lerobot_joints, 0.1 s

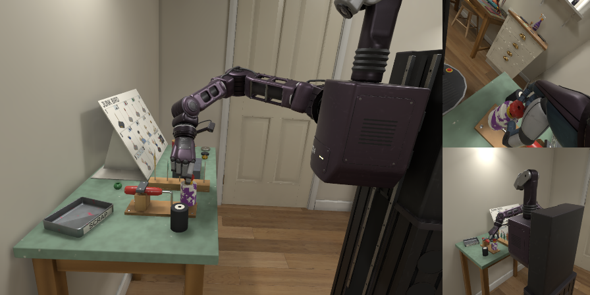R joints 100 39 -113 103 125 -47 -55, 441 -41 93, 0 -1 -100, -17 98 -1, 23, tips 13 15 91, 13 64 91, 6 37 56, -8 34 50, -18 34 45. Torso joints 605. Base. Camera 338 602 400, 3 -95 -30, -100 -5 7
{"j1.pos": 99.9, "j2.pos": 39.1, "j3.pos": -112.7, "j4.pos": 102.6, "j5.pos": 124.8, "j6.pos": -46.8, "j7.pos": -54.9, "grip.pos": 28, "thumb_x.pos": 13.2, "thumb_y.pos": 15.1, "thumb_z.pos": 90.8, "index_x.pos": 13.4, "index_y.pos": 64.1, "index_z.pos": 91.3, "middle_x.pos": 5.5, "middle_y.pos": 36.8, "middle_z.pos": 56.0, "ring_x.pos": -8.3, "ring_y.pos": 34.3, "ring_z.pos": 50.0, "little_x.pos": -18.4, "little_y.pos": 34.3, "little_z.pos": 44.8, "t1.pos": 605.3, "forward.pos": 0.0, "left.pos": 0.0, "turn_left.pos": 0.0}

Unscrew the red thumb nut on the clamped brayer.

{"j1.pos": 111.3, "j2.pos": 39.2, "j3.pos": -127.6, "j4.pos": 113.5, "j5.pos": 108.6, "j6.pos": -26.1, "j7.pos": -18.5, "grip.pos": 29, "thumb_x.pos": 12.7, "thumb_y.pos": 14.9, "thumb_z.pos": 91.0, "index_x.pos": 13.5, "index_y.pos": 63.8, "index_z.pos": 91.5, "middle_x.pos": 5.5, "middle_y.pos": 36.8, "middle_z.pos": 61.0, "ring_x.pos": -8.3, "ring_y.pos": 33.6, "ring_z.pos": 52.8, "little_x.pos": -18.4, "little_y.pos": 33.9, "little_z.pos": 46.8, "t1.pos": 604.4, "forward.pos": 0.0, "left.pos": 0.0, "turn_left.pos": 0.0}
